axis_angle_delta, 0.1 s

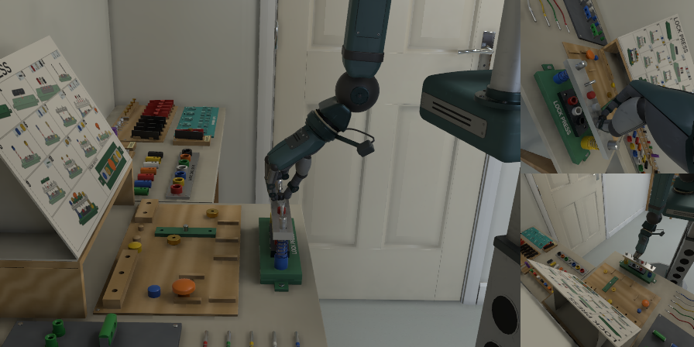R 200 421 109, 30 2 -95, -7 100 0, 2, tips 15 35 124, 16 60 125, 7 45 63. Base. Camera -768 759 558, 89 -27 -37, -28 -96 3

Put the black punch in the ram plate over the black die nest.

position: 0.0 0.0 0.0; rotation: -0.24 0.63 0.74 0.1; gripper: 0.0; thumb: 0.0 0.3 -0.1; index: 0.0 -0.4 -0.1; middle: 0.0 0.0 0.0
base: 0.0 0.0 0.0
